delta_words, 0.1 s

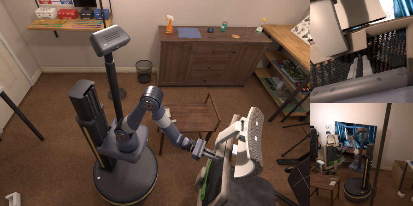R 358 848 392, 88 -7 -48, -48 0 -88, 11. Base. Camera 1783, 3 74 67, 100 -4 0

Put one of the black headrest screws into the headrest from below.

R right 1 up 9 away 1 cw 8 close 11 B500500500
